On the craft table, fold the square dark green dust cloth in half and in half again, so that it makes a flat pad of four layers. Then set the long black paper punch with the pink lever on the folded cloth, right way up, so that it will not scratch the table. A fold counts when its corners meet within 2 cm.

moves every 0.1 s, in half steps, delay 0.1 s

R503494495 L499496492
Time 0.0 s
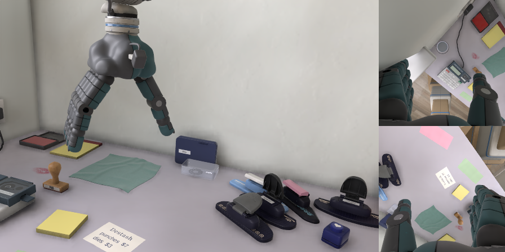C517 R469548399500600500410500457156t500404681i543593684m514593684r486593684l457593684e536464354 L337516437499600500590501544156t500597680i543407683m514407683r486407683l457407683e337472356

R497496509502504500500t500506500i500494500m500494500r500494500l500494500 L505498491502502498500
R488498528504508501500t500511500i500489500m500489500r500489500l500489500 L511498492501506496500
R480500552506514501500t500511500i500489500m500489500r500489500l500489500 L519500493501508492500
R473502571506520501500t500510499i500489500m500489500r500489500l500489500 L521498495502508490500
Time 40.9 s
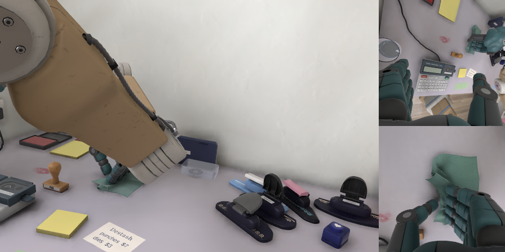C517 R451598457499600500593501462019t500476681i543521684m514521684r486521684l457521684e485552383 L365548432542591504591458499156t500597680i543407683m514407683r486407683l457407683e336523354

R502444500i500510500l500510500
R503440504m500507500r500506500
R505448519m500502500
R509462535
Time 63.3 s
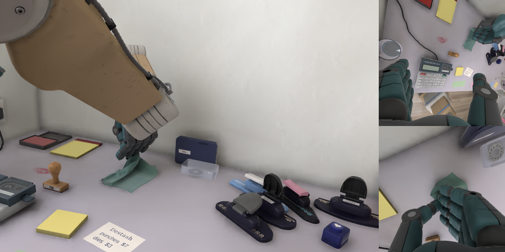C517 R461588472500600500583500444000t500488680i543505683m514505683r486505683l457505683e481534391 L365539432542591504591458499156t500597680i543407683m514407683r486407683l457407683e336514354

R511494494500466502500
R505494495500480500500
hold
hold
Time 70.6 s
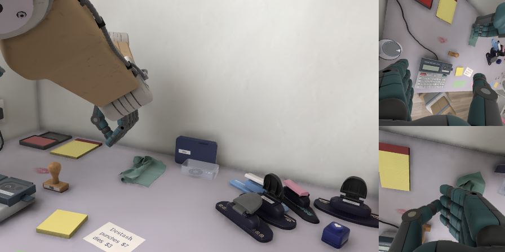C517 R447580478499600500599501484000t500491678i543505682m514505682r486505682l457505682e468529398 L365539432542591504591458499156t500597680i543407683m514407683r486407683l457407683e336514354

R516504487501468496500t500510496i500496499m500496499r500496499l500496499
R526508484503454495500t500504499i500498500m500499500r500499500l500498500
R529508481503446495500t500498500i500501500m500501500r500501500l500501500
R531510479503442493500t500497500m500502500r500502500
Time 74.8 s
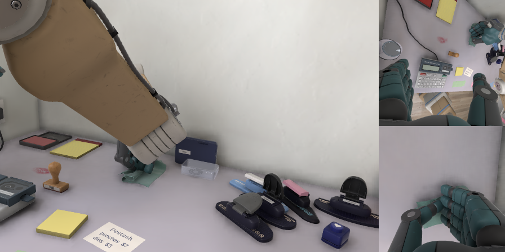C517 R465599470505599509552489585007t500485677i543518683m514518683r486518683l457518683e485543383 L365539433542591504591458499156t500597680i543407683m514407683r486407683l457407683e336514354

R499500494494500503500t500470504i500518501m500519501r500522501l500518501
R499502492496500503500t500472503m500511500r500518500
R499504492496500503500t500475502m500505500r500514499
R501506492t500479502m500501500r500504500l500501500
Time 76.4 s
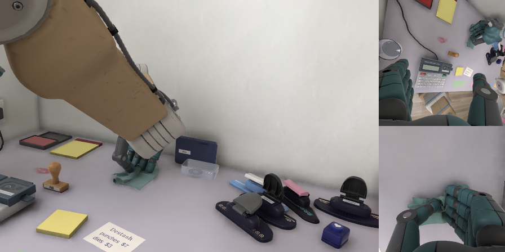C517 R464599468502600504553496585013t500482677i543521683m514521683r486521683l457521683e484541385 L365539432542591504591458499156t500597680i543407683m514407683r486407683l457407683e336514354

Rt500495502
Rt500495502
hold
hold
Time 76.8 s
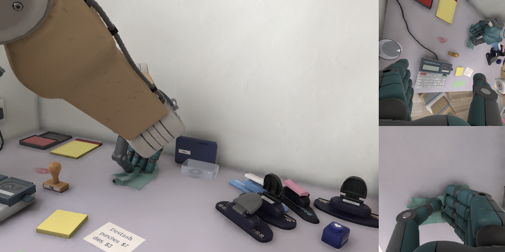C517 R464599468502600503553497585015t500480678i543521683m514521683r486521683l457521683e484541385 L365539432542591504591458499156t500597680i543407683m514407683r486407683l457407683e336514354

hold
R499484496t500496502
R499468496t500495502i500501500m500501500r500501500l500501500
R500456498t500495502
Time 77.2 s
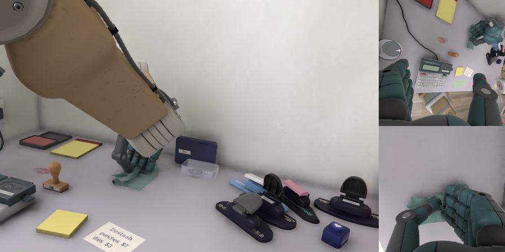C517 R464597468502600503553497585018t500478679i543521683m514521683r486521683l457521683e485540385 L365539433542591504591458499156t500597680i543407683m514407683r486407683l457407683e336514354

R497452496i500502500m500502500r500502500l500502500
R493454497500506500500
R486462500500514500500
R478470503498528502500
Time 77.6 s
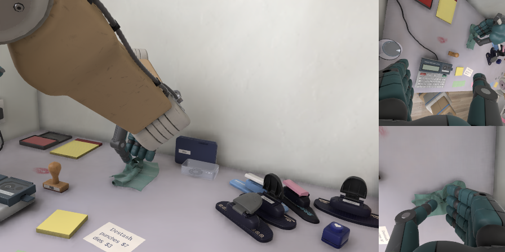C517 R462588468502600503557496582022t500475680i543523683m514523683r486523683l457523683e485537387 L365539432542591504591458499156t500597680i543407683m514407683r486407683l457407683e336514354

R472474504498540502500
R468478505498546502500
R466480503498548502500
R466480503498548502500
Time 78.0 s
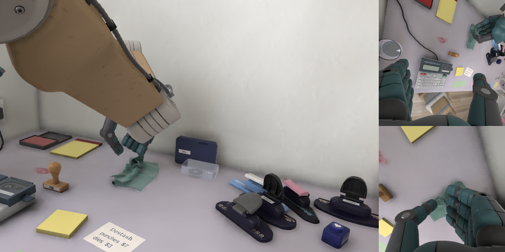C517 R456584470501600501581499559023t500474680i543523683m514523683r486523683l457523683e480535391 L365539433542591504591458499156t500597680i543407683m514407683r486407683l457407683e336514354

R466480503500546500500
R472484502500540500500
R478486501500530502500
R488492500500516502500
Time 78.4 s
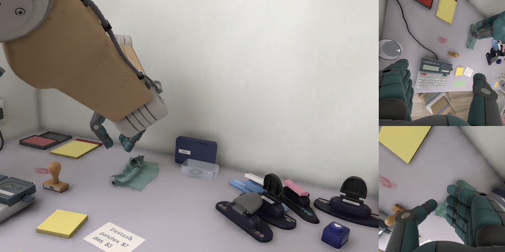C517 R449581471500600500595500531023t500474680i543523683m514523683r486523683l457523683e475534393 L365539432542591504591458499156t500597680i543407683m514407683r486407683l457407683e336514354

R496494499
R499494496500500500500
hold
R503496495500502500500t500503500i500498501m500498501r500498501l500498501
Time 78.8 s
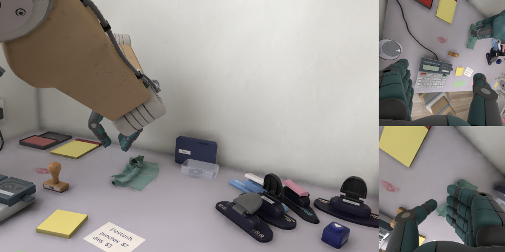C517 R449581471500600500595500530023t500474680i543523683m514523683r486523683l457523683e475534393 L365539432542591504591458499156t500597680i543407683m514407683r486407683l457407683e336514354

R516504496501516494500t500505500i500496501m500496501r500496501l500496501
R527514494500532490500t500505500i500496500m500496500r500496500l500496500
R537522490502546486500t500505500i500494500m500494500r500494500l500494500
R545524489502552484500t500505500i500494500m500494500r500494500l500494500
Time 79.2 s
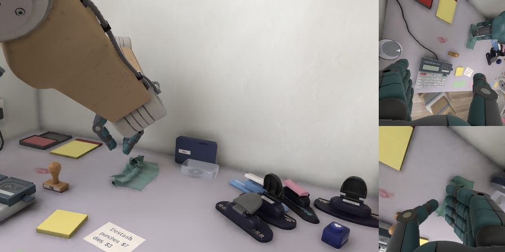C517 R456585470508600499600492503013t500479680i543518684m514518684r486518684l457518684e475535392 L365539432542591504591458499156t500597680i543407683m514407683r486407683l457407683e336514354

R537526490502542486500t500505500i500495500m500495500r500495500l500495500
R523528494500528490500t500505500i500494500m500494500r500494500l500494500
R509530495t500505500i500494500m500494500r500494500l500494500
R501530496t500505500i500494500m500494500r500494500l500494500
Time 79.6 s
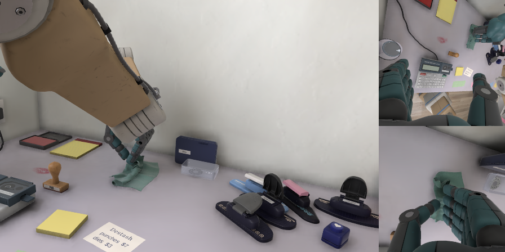C517 R461591470514599497598486486002t500484680i543512684m514512684r486512684l457512684e474537391 L365539432542591504591458499156t500597680i543407683m514407683r486407683l457407683e336514354

R499530496502500500500t500505500i500494500m500494500r500494500l500494500
R499526496t500505500i500494500m500494500r500494500l500494500
R501514496t500505500i500495500m500495500r500495500l500495500
Rt500506500
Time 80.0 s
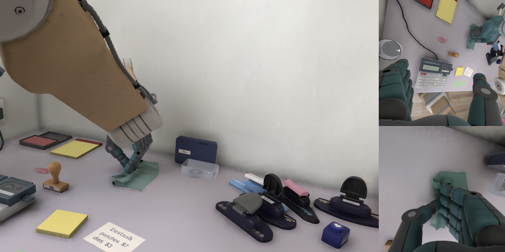C517 R461598470514599498598486486000t500487681i543506684m514506684r486506684l457506684e473539390 L365539432542591504591458499156t500597680i543407683m514407683r486407683l457407683e336514354

Rt500502499i500498499m500498499r500498499l500498499
Rt500512494i500494497m500494497r500494497l500494497
Rt500523488i500489495m500489495r500489495l500489495
R499498496t500530483i500486494m500486494r500486494l500486494
R499500496t500528484i500487494m500487494r500487494l500487494
R499502496
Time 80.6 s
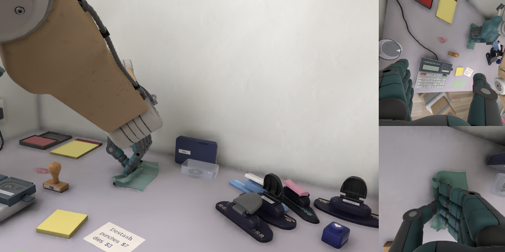C517 R461598470514599498598486486000t500490680i543503684m514503684r486503684l457503683e474539390 L365539432542591504591458499156t500597680i543407683m514407683r486407683l457407683e336514354

R499500496
R499500496
R501502496
hold
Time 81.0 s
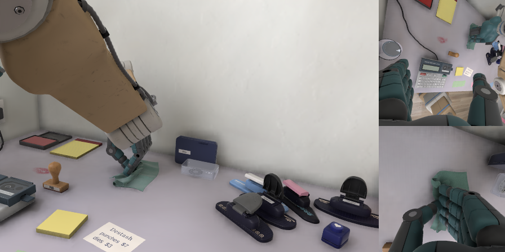C517 R461599470514599498598486486000t500490680i543503684m514503684r486503684l457503683e473540390 L365539432542591504591458499156t500597680i543407683m514407683r486407683l457407683e336514354

hold
hold
R499484496
R501470496
R506474497504500499500
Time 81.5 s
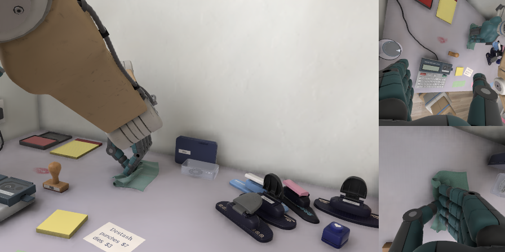C517 R461597470514599498598486486000t500490680i543503684m514503684r486503684l457503683e474539390 L365539433542591504591458499156t500597680i543407683m514407683r486407683l457407683e336514354

R510490496506500499500
R508508497504502499500
R502516498
R499512496
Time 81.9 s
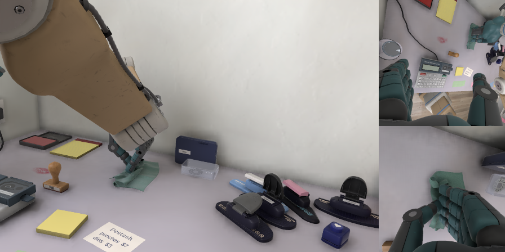C517 R463597470514599501598486485000t500490680i543503684m514503684r486503684l457503683e476540389 L365539432542591504591458499156t500597680i543407683m514407683r486407683l457407683e336514354

hold
hold
hold
hold
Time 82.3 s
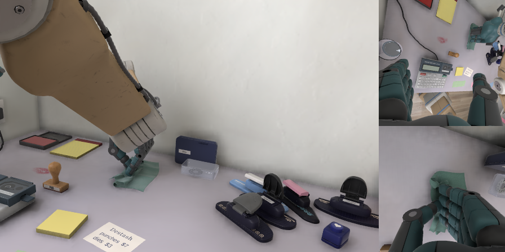C517 R463598470514599501598486485000t500490680i543503684m514503684r486503684l457503683e476540389 L365539432542591504591458499156t500597680i543407683m514407683r486407683l457407683e336514354

hold
R500498498
R502500498
R501502496
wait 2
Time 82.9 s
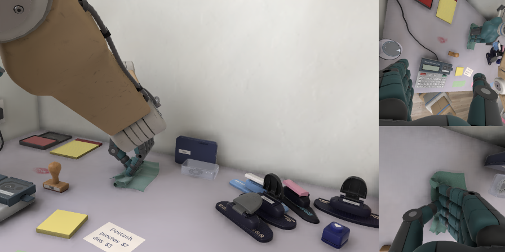C517 R463599470514599500598486485000t500490680i543503683m514503683r486503683l457503683e475540389 L365539432542591504591458499156t500597680i543407683m514407683r486407683l457407683e336514354

hold
hold
R499500496
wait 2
R501500496t500524487i500491495m500491495r500491495l500491495
R503502495500498500500t500508494i500503498m500503498r500503498l500503498
R505502495500498502500t500489499i500513499m500518501r500518501l500513499
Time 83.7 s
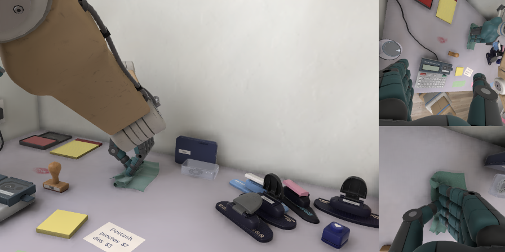C517 R463599470514599500598486485000t500491680i543505683m514505683r486505683l457505683e475540389 L365539432542591504591458499156t500597680i543407683m514407683r486407683l457407683e336514354

R507502495501500504500t500482501i500514500m500513500r500513500l500514500
R509500495503500506500t500479502i500519501m500509500r500509500l500519501
R507500493503500508500t500479503m500511501r500511501l500516501
R503500493t500482502i500508500r500509500l500515500
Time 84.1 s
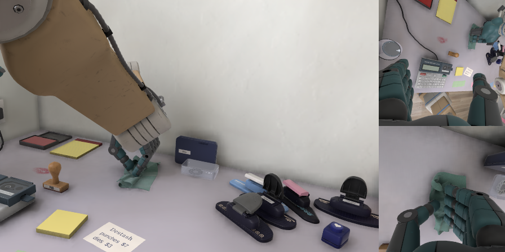C517 R465599470510599501598490485017t500478679i543521683m514521683r486521683l457521683e479540388 L366539432542591504591458499156t500597680i543407683m514407683r486407683l457407683e336514354

R503502495501500504500t500484502i500504500r500506500l500510500
R503504495501498504500l500502500
R505504495t500494501
R505502493500500502500t500508498i500496499m500496499r500497499l500496499
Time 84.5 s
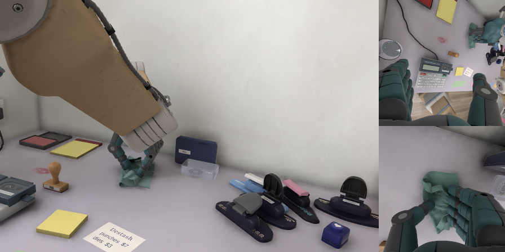C517 R466599470507600502599493486032t500468680i543526683m514526683r486526683l457526683e481540387 L365539432542591504591458499156t500597680i543407683m514407683r486407683l457407683e336514354

R505502493t500519495i500492498m500492498r500493498l500493498
R505500495500500502500t500528490i500489497m500489497r500489497l500489497
R505498495
Rt500512496
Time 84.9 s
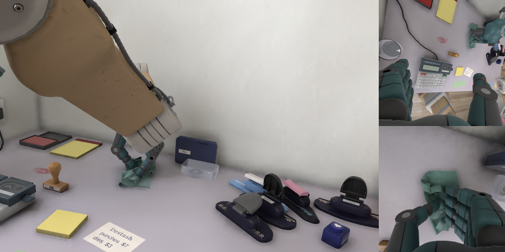C517 R467599469505600502599495486000t500491672i543516681m514516681r486516681l457516681e483540387 L365539433542591504591458499156t500597680i543407683m514407683r486407683l457407683e336514354

Rt500501501i500498500m500498500r500498500l500498500
R499494496t500494505i500501501m500501501r500501501l500501501
Rt500491506i500502502m500502502r500502502l500502502
Rt500491505
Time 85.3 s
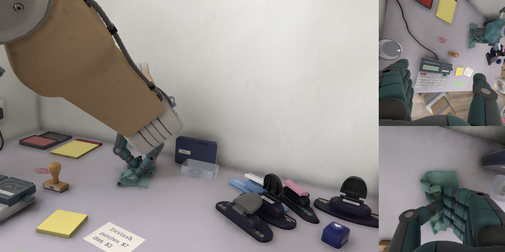C517 R467599469506600502599495486004t500487676i543516682m514516682r486516682l457516682e483540387 L365539432542591504591458499156t500597680i543407683m514407683r486407683l457407683e336514354

hold
Rt500495502
hold
Rt500497502i500501501m500501501r500501501l500501501
Rt500497501
Rt500497501
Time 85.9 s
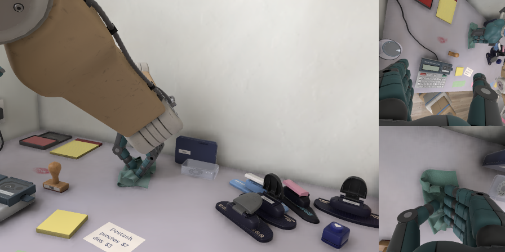C517 R467599469506600502599495486011t500481679i543517683m514517683r486517683l457517683e483540387 L365539432542591504591458499156t500597680i543407683m514407683r486407683l457407683e336514354

hold
hold
hold
Rt500498501
R499500496
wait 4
Rt500497501i500501500m500501500r500501500l500501500
R501500496498502500500t500490502i500508501m500508501r500508501l500508501
R505498495t500479502i500520501m500520501r500520501l500520501
R505498495t500472501
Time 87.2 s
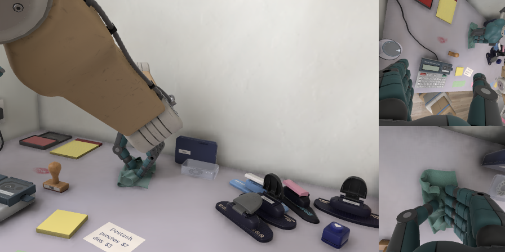C517 R468599469505600501599495485031t500472680i543529684m514529684r486529684l457529684e483539387 L365539432542591504591458499156t500597680i543407683m514407683r486407683l457407683e336514354

R505500495t500473500i500519499m500519499r500521499l500519499
R503502495500500502500t500476499i500513499m500513499r500514499l500513499
R505502495t500481498r500509499
R507500495t500485499r500504500
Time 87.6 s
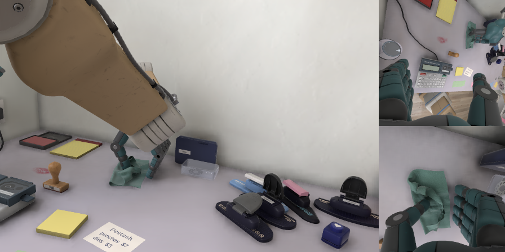C517 R469599469504600501599496485068t500450680i543544683m514544683r486544683l457544683e484539387 L365539432542591504591458499156t500597680i543407683m514407683r486407683l457407683e336514354

R505500493
R505498493500500500500t500494500
R505500493t500498500
R507500495t500501501
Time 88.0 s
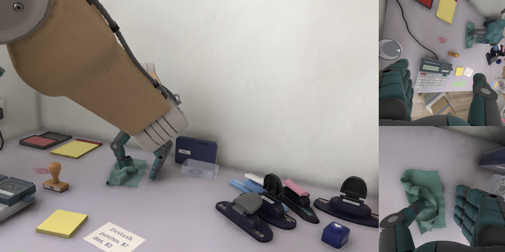C517 R470599469503600501599497485078t500442679i543545683m514545683r486545683l457545683e486539386 L365539432542591504591458499156t500597680i543407683m514407683r486407683l457407683e336514354

R507500495t500503501
R507500495t500505501
R507500495500502500500t500507501
R507500495t500508501
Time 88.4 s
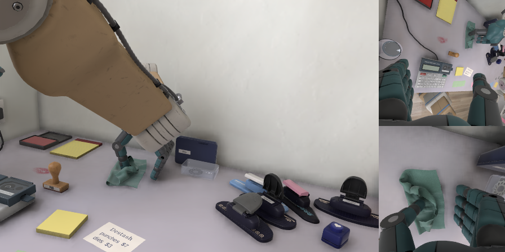C517 R471599469502600501599498485076t500444680i543545683m514545683r486545683l457545683e487538386 L365539432542591504591458499156t500597680i543407683m514407683r486407683l457407683e336514354

R507500495t500508501
R507502495t500508501
R509502495t500507500
R509500493t500506500
